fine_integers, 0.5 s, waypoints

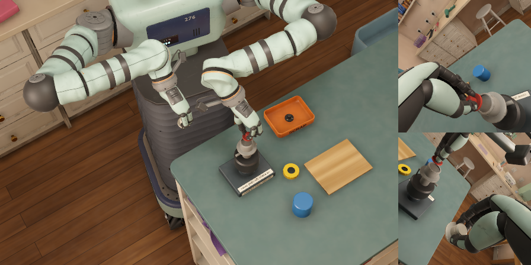R 374 -85 231, 0 0 -100, 99 17 0, 13, tips 13 26 104, 19 53 105, 4 51 105. L 474 60 219, 0 1 -100, -84 -55 -1, 4, tips 12 -28 105, 19 -45 106, 3 -46 105. Camera 1239 -251 1565, -51 12 -85, 34 94 -7
37387,-8503,23077,20270,23995,22,1337,1320,2592,10417,1854,5283,10489,364,5095,10531,47447,6027,21850,-27559,14923,33,445,1193,-2845,10475,1863,-4549,10567,341,-4551,10526

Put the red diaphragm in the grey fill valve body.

37362,-8447,23035,20260,23991,6,55,1465,3793,10035,1726,4476,10298,328,4721,10375,47305,5662,20916,-27608,14987,19,0,1493,-3395,10275,1762,-3997,10367,341,-4552,10426
